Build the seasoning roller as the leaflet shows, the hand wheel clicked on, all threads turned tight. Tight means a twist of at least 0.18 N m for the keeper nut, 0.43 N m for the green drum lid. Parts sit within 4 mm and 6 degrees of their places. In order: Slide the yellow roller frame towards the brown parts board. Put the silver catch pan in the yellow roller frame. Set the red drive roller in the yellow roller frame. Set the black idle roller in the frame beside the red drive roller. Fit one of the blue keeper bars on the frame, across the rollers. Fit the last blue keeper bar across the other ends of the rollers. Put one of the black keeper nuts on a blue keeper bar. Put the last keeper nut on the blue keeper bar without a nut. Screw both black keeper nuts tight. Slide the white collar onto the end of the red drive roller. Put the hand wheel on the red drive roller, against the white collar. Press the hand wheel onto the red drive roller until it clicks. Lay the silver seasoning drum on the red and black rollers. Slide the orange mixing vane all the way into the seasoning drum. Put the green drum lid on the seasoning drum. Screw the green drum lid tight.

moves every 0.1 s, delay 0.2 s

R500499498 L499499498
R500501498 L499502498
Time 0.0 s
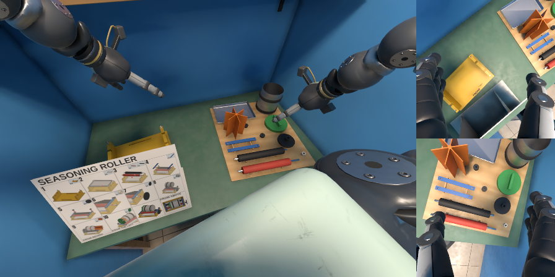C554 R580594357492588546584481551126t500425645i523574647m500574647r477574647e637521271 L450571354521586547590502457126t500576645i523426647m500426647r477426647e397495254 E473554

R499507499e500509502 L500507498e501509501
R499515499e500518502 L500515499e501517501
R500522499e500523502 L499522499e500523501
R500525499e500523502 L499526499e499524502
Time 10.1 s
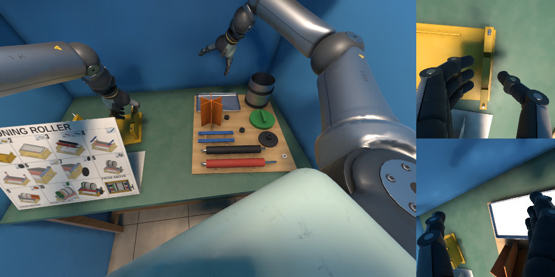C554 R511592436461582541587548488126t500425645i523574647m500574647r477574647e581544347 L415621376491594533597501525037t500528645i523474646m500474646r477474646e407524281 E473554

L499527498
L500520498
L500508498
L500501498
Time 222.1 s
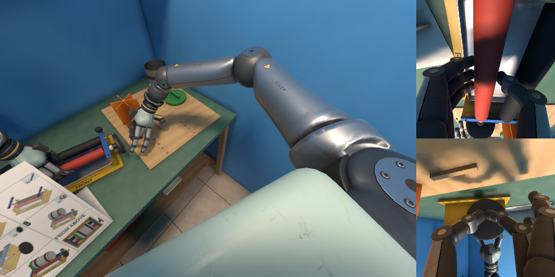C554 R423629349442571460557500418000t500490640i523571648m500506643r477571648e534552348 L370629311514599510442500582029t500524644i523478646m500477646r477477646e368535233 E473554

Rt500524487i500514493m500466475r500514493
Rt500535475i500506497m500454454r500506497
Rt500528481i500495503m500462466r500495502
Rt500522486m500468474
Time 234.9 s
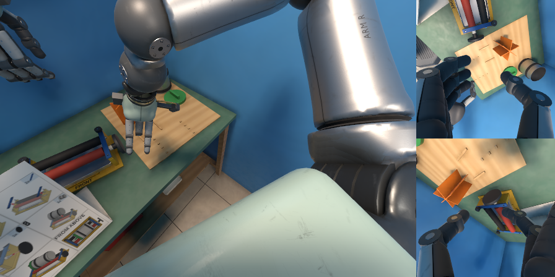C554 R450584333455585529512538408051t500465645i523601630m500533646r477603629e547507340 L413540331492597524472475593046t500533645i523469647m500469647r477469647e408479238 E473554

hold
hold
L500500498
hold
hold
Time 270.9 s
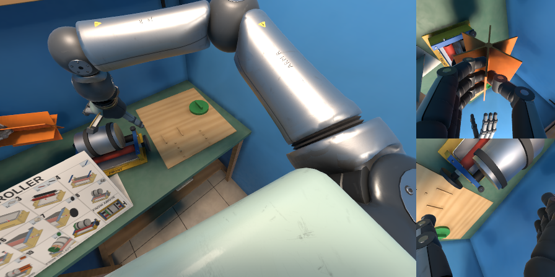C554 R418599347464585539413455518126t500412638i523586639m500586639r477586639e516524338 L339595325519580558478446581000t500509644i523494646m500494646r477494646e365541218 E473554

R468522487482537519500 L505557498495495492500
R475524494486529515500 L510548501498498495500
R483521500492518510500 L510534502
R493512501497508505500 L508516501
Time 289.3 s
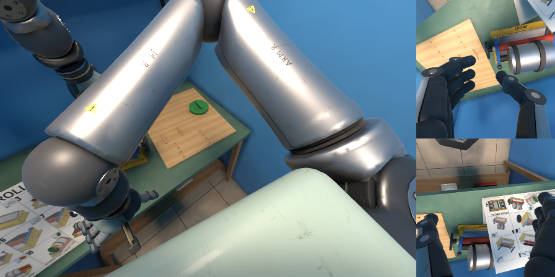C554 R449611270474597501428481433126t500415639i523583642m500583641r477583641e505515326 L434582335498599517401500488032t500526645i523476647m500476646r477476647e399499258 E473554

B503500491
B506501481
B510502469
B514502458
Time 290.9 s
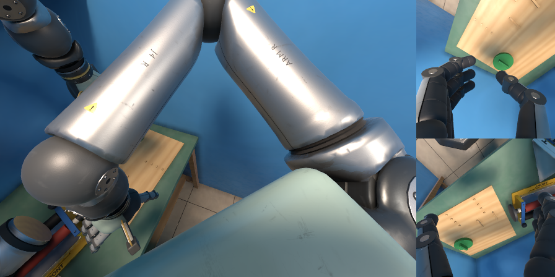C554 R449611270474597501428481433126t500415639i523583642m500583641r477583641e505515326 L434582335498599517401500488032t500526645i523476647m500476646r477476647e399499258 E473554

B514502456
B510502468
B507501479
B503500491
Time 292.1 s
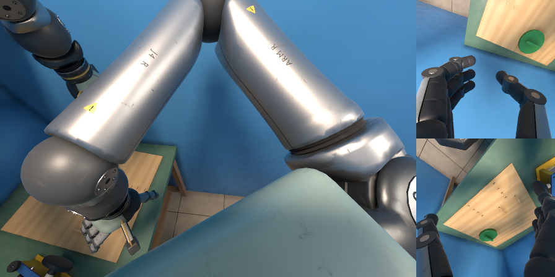C554 R449611270474597501428481433126t500415639i523583642m500583641r477583641e505515326 L434582335498599517401500488032t500526645i523476647m500476646r477476647e398499258 E473554

hold
E512500
E536500
E569501
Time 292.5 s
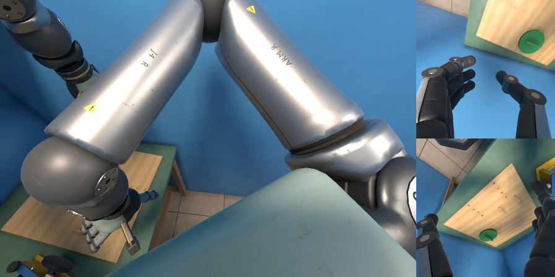C554 R449611270474597501428481433126t500415639i523583642m500583641r477583641e505515326 L434582335498599517401500488032t500526645i523476647m500476646r477476647e398499258 E473554

E601501
E626502
E643502
E647502
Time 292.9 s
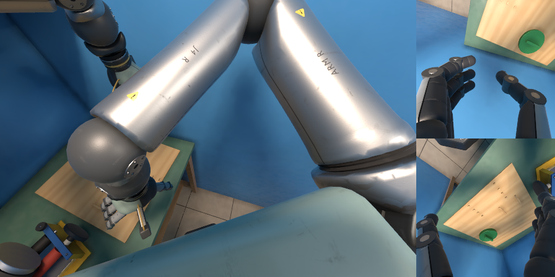C554 R459611282475597507414481452126t500415639i523583642m500583641r477583641e527515324 L460582349502599517401500512032t500526645i523476647m500476646r477476647e407499282 E487554

E639501
E620501
E591501
E556501
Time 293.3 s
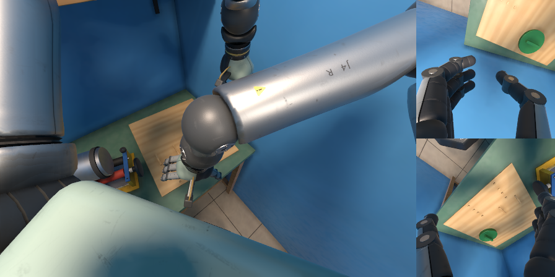C554 R496611300484597520402481511126t500415639i523583642m500583641r477583641e575515294 L535582354512599512426500567032t500526645i523476647m500476646r477476647e454498330 E523554

hold
hold
hold
hold
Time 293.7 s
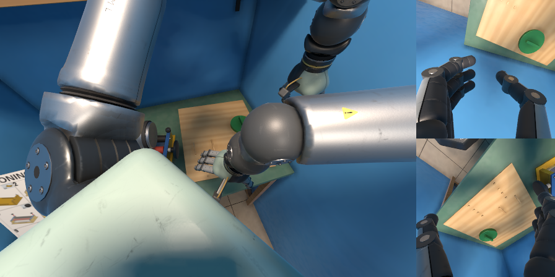C555 R517611299491597524411481541126t500415639i523583642m500583641r477583641e590515269 L571582338515599508451500587032t500526645i523476647m500476646r477476647e486498341 E541554

hold
hold
L498505505498490501500
L497513513496478501500e504506503
L495528522494469502500e505512506
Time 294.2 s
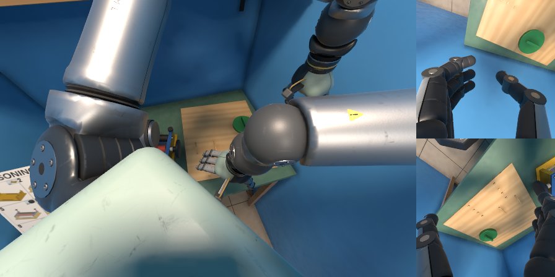C555 R517611299491597524411481542126t500415639i523583642m500583641r477583641e591515268 L572581338515599508451500587032t500526645i523476647m500476646r477476647e487498341 E541554

L493542530494464502500e507524513
L491550535494464502500e507533518
L490549536495468502500e506534517
L490547536497471502500
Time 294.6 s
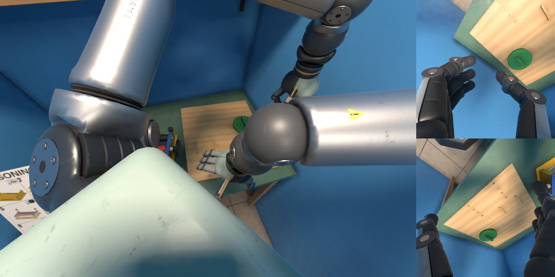C554 R517610299491597524411481542126t500415639i523583642m500583641r477583641e591515269 L569593347509599505419505559032t500526645i523476647m500476646r477476647e489504345 E541554

L489546538498473503500
L490542541498476502500
L489539544499479502500
L488537547499482502500
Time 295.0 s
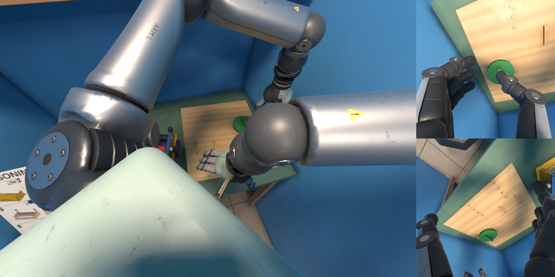C555 R517610299491597524411481542126t500415639i523583642m500583641r477583641e591515268 L565615364504600502402503517032t500526645i523476647m500476646r477476647e491519351 E541554

L488533548499485501500
L488534547500489501500
L489536541501493501500
L493534526501497500500
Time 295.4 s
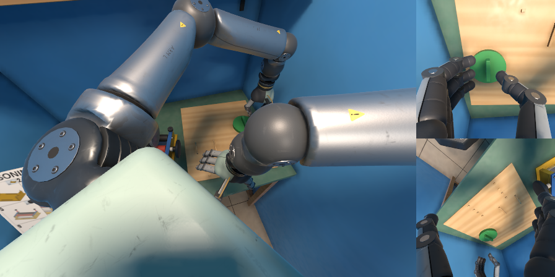C555 R517610299491597524411481542126t500415639i523583642m500583641r477583641e590515268 L559631384500600500401500489032t500526645i523476647m500476646r477476647e495532354 E541554

L496529513e512533497
L499516503
hold
hold
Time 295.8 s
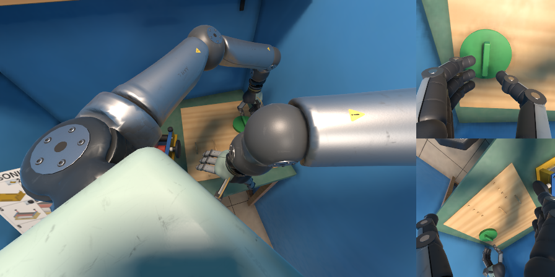C555 R517610299491597524411481542126t500415639i523583642m500583641r477583641e590515268 L556646398500600500402500482032t500526645i523476647m500476646r477476647e501546353 E541554

hold
hold
hold
L499510498
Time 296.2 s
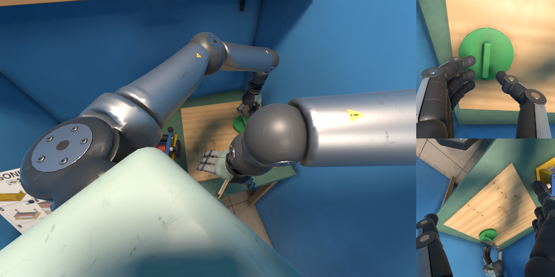C555 R517610299491597524411481542126t500415639i523583642m500583641r477583641e590515268 L556648398500600500402500482032t500526645i523476647m500476646r477476647e501548353 E541554

L499521497500499500500
L499525497
L500522498
L499520498
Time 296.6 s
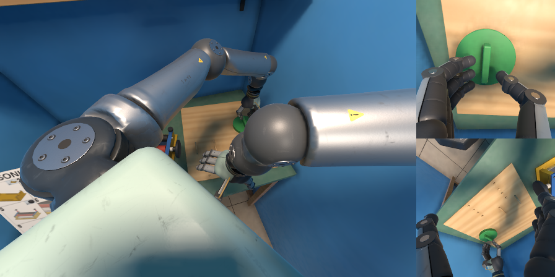C555 R517610299491597524411481542126t500415639i523583642m500583641r477583641e590515268 L556654398500600500402500481032t500526645i523476647m500476646r477476647e502551352 E541554

L500516498
L500509498
L499502498
hold
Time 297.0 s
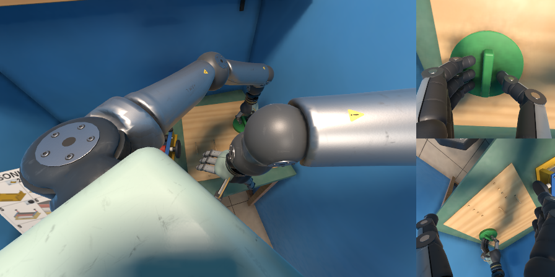C555 R517610299491597524411481542126t500415639i523583642m500583641r477583641e590515268 L556663397500600500402500481032t500526645i523476647m500476646r477476647e505558350 E541554

hold
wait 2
L499498498
L498498498
hold
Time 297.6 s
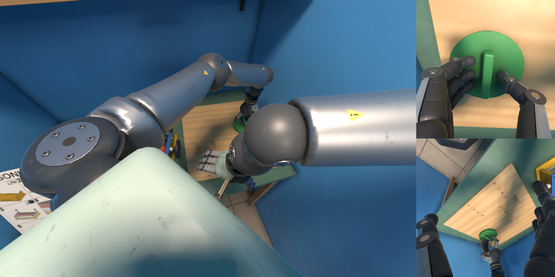C555 R517610299491597524411481542126t500415639i523583642m500583641r477583641e590515268 L556663398500600500402500481032t500526645i523476647m500476646r477476647e505559350 E541554

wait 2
Lt500496500i500503500m500503500r500504500
Lt500495500i500505500m500505500r500505500
Lt500495500r500505500
Lt500495500i500505500m500505500r500505500
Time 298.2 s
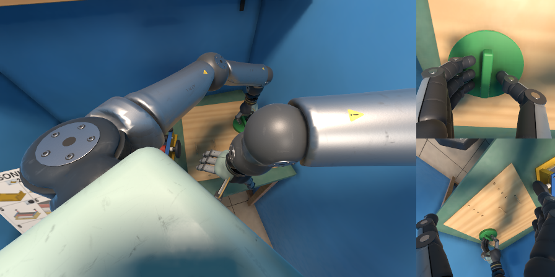C555 R517610299491597524411481542126t500415639i523583642m500583641r477583641e590515268 L555663398500600500402500481031t500525645i523477647m500476646r477476647e505559350 E541554

Lt500495500i500505500m500505500r500505500
Lt500495500i500505500m500505500r500505500
Lt500495500i500505500m500505500r500505500
Lt500495500i500505500m500505500r500505500
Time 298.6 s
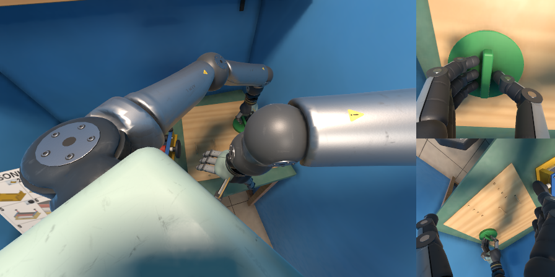C555 R517610299491597524411481542126t500415639i523583642m500583641r477583641e590515268 L555663398500600500402500481020t500519645i523482647m500482647r477483647e505559350 E541554

Lt500495500i500505500m500505500r500505500
Lt500499500i500501500m500501500r500501500
Lt500484493i500508497m500508497r500508497
Lt500470482i500516493m500515493r500516492
Lt500461472i500522489m500522489r500523488
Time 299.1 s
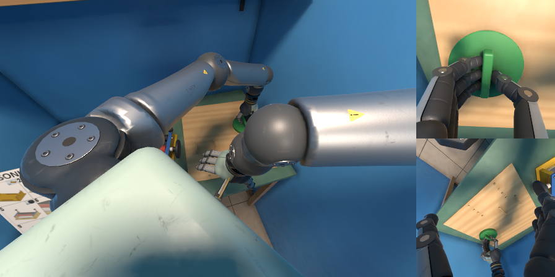C555 R517610299491597524411481542126t500415639i523583642m500583641r477583641e590515268 L555663398500600500402500481010t500515646i523487647m500487647r477487647e505559350 E541554

hold
Li500523489m500522489r500523489
Lt500463474
hold
hold
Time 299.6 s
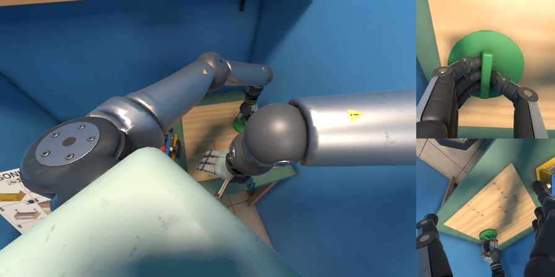C555 R517610299491597524411481542126t500415639i523583642m500583641r477583641e590515268 L555663398500600500402500481007t500513644i523488646m500488646r477488646e505559351 E541554

L499484497
L498471499500499499500
L494473509499495494500
L489485517496491488500
L489493519493487481500
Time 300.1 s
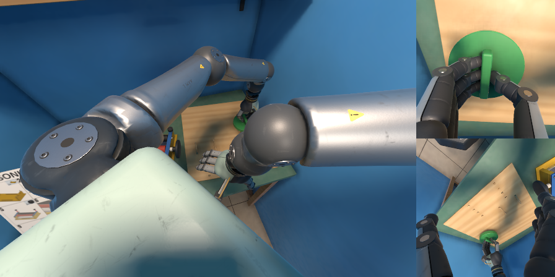C555 R517610299491597524411481542126t500415639i523583642m500583641r477583641e590515268 L555657398501600500402501481007t500513644i523488646m500488646r477488646e501554352 E541554

L492497515491485478500
L494496512490484477500
L496494510489484476500
L497493508487484476500
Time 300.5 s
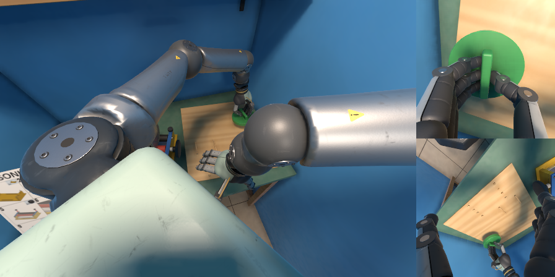C555 R517610299491597524411481542126t500415639i523583642m500583641r477583641e590515268 L552654405521598495408518466007t500513644i523488646m500488646r477488646e483555359 E541554

L497492507485485477500
L498492505484486478500
L499492504483488478500
L500492502482489477500e489525494
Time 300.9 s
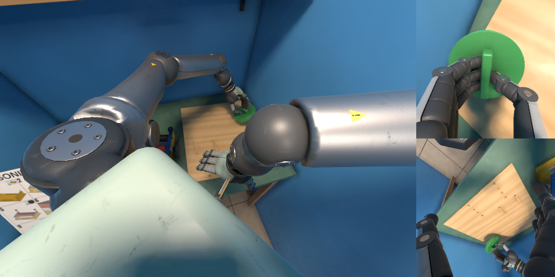C555 R518610299491597524411481542126t500415639i523583642m500583641r477583641e591515268 L552651409555582488429538440007t500513644i523488646m500488646r477488646e466564360 E541554

L501491500482490478500e494526493
L501489497481491479500
L501488495479492479500
L502487490479495479500
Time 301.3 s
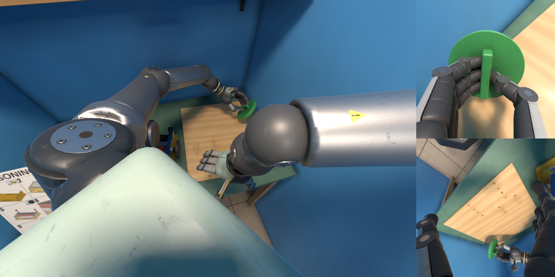C555 R518611299491597524411481542126t500415639i523583642m500583641r477583641e591515268 L552647412584552482458538417007t500513644i523488646m500488646r477488646e459575358 E541554

L503487484480496480500
L503487477485497485500
L502487474491499491500
L500490483496500495500
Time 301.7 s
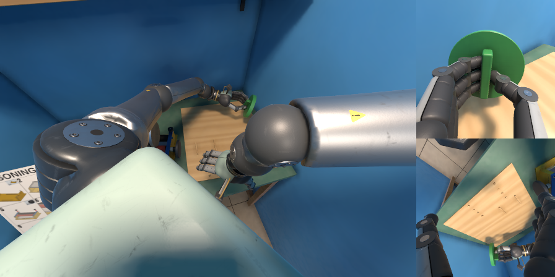C555 R518611299491597524411481542126t500415639i523583642m500583641r477583641e591515268 L553642408596517479476520405007t500513644i523488646m500488646r477488646e459587353 E541554

hold
hold
hold
hold
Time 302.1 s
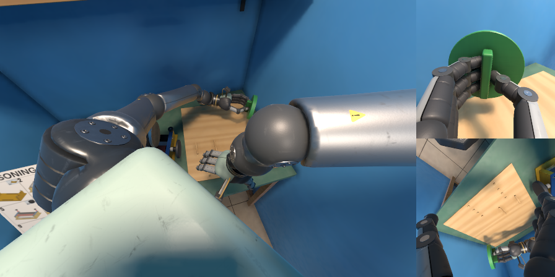C555 R518611299491597524411481542126t500415639i523583642m500583641r477583641e591515268 L554639402598507480479513403007t500513644i523488646m500488646r477488646e453592350 E541554

hold
R499497498 L499496497
R500493498e501494500 L500491497e502493501
R501486498e501487500 L500485498t500464475i500523488e503485501
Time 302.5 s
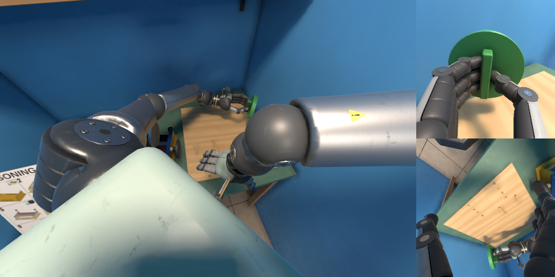C555 R518611299491597524411481542126t500415639i523583642m500583641r477583641e591515268 L554639402598507479479514403007t500513644i523488646m500488646r477488646e453592350 E541554

R501479498e501482500 L500478498e503480501
R500474498e501478499 L500473498e501478501
R499475498e501479499 L500474498e501478501
R499478499e501481500 L499477498e503480501
